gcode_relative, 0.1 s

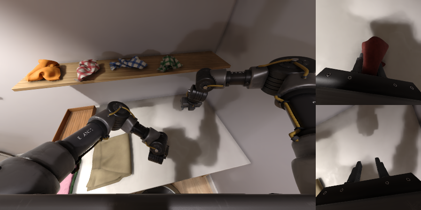R 584 -191 992, 35 1 -94, 2 -100 -1, 40. L 413 -22 800, 56 -13 -82, -22 -97 0, 26. Base. Head 0 48. Camera 129 0 1526, 67 0 -74, 0 -100 0

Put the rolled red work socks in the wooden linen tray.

T2 G91 G1 X1.2 Y0.8 Z6.2 A0.0 B0.0 C0.0 S25.2
